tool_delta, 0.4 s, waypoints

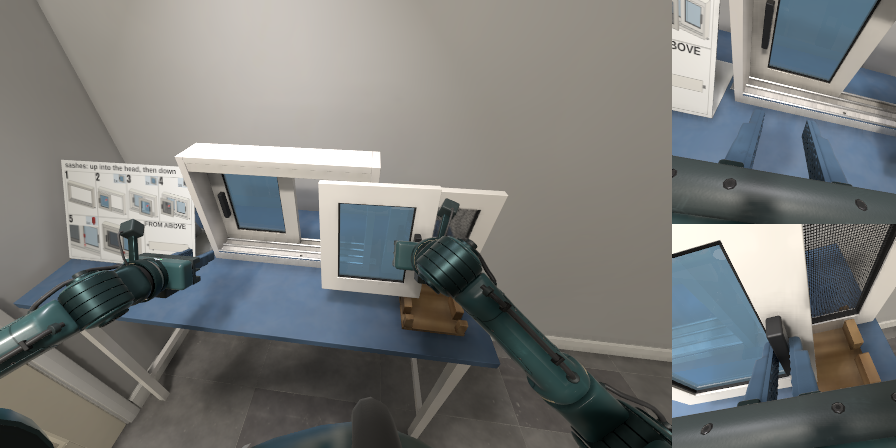R 169 374 386, 12 63 77, 99 -1 -14, 13. L -299 391 392, 12 47 87, 99 -1 -13, 40. Base. Head 7 38. Camera 575, 0 61 79, 100 0 0

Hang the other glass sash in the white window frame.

R478346520503480501487 L500500499500500500500 B500500500
